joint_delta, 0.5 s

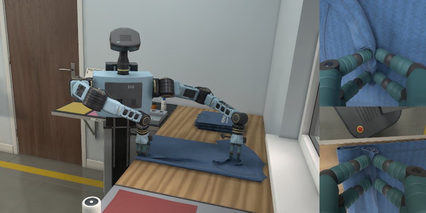R joints 95 -14 -116 111 -89 53 149, 158 113 31, -18 9 -98, -88 44 20, 1, tips 19 -10 129, 19 7 128, -19 8 128, -19 -8 129. L joints 118 122 -124 94 87 -72 -51, 286 595 39, 22 -12 -97, -86 43 -25, 0, tips 19 9 129, 19 -7 128, -19 -8 129, -19 7 128. Torso joints 692. Base. Camera 1684 -106 779, -94 18 -30, 18 98 5

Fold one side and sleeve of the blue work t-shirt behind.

R474508504498482514499499t500519490i500473483m500473483r500528482 L503510483491496518484500t500482490i500527483m500528482r500472482 T499 B500500500
